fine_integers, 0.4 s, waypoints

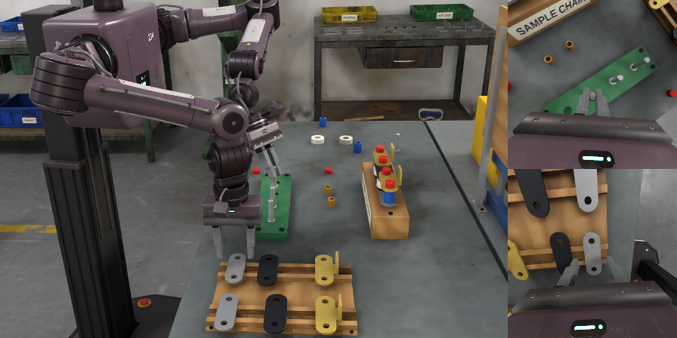R 455 -343 60, 0 1 -100, -98 -17 0, 51. L 458 -5 83, 41 -22 -88, -47 -88 0, 11. Base. Camera 769 -1266 684, -25 87 -41, 96 26 -4
45486,-34324,5987,-24038,20156,44,5091,45758,-539,8278,28515,-7119,7047,1079,0,0,0

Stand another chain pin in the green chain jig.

45487,-34303,6011,-24037,20150,37,5092,45715,-484,7402,28496,-7241,7006,0,1,2,2
